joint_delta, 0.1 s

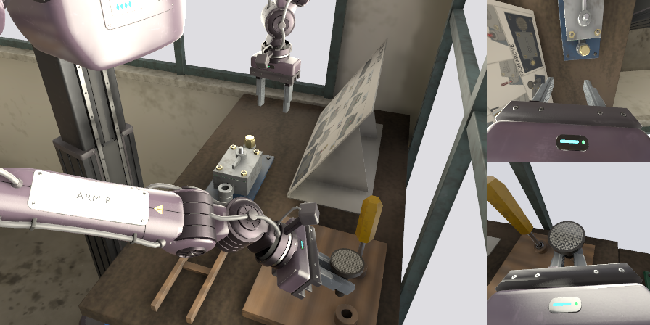R joints 53 42 -96 92 4 -23 -108, 587 -57 925, 70 44 -56, 54 -84 0, 15. L joints 20 92 -50 143 -69 -22 -127, 233 296 979, 0 0 -100, -100 -10 0, 60. Torso joints 859. Base. Camera 688 -482 1463, -46 66 -60, 82 57 0

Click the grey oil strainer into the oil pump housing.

R493528480569513500462485 B500500500
